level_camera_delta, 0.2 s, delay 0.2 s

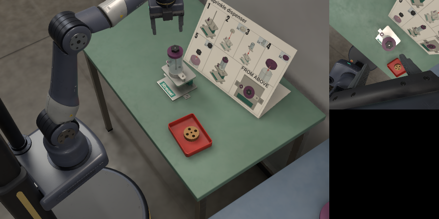R -43 1032 1094, 0 100 0, 99 0 12, 79. Camera 1361, -4 81 59, 100 5 0

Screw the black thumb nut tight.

done
